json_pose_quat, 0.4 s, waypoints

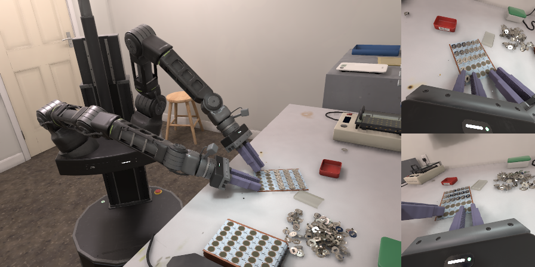R 576 480 17, 23 89 -40, 97 -25 0, 18. L 495 520 27, 48 46 -75, 69 -73 0, 17. Camera 1272 201 549, -89 15 -42, 20 98 -7
{"right": {"position": [0.576, 0.480, 0.017], "rotation": [0.335, -0.663, -0.511, -0.433], "gripper": 0.018}, "left": {"position": [0.495, 0.520, 0.027], "rotation": [0.133, -0.869, -0.345, -0.328], "gripper": 0.017}}

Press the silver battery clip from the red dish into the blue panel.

{"right": {"position": [0.576, 0.480, 0.015], "rotation": [0.334, -0.664, -0.512, -0.431]}, "left": {"position": [0.495, 0.521, 0.021], "rotation": [0.133, -0.870, -0.342, -0.329], "gripper": 0.000}}
